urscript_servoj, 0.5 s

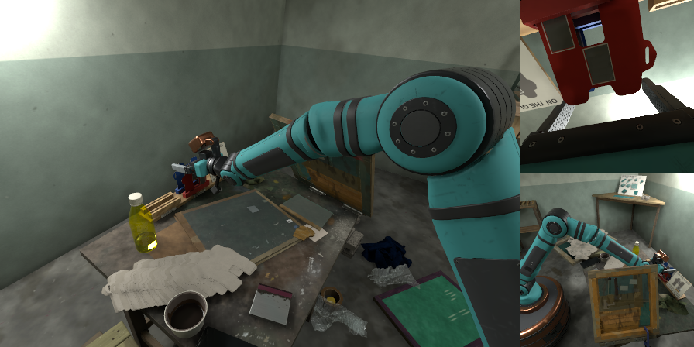R joints 8 35 93 -36 -30 29, 1110 -87 130, 96 16 -21, -16 99 0, 110. Camera 395 325 569, 57 -64 -52, -72 -69 6
servoj([0.1463, 0.6093, 1.6178, -0.6313, -0.5288, 0.4979])
rq_move(0)

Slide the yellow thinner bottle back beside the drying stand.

servoj([0.1451, 0.4302, 1.8905, -0.6427, -0.5724, 0.4729])
rq_move(18)
